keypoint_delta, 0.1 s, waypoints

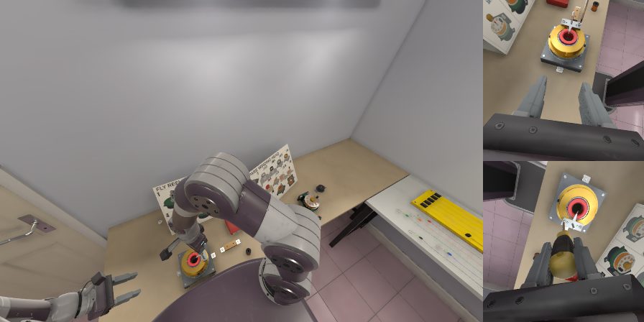R -172 673 224, -1 100 0, -85 -1 52, 32. L -391 732 116, 56 72 42, 56 5 -83, 50. Base. Camera 938, 0 69 73, 100 0 0

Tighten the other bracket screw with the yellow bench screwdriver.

R505500498476499534528500464 L500500501499500498500500498 B501500500
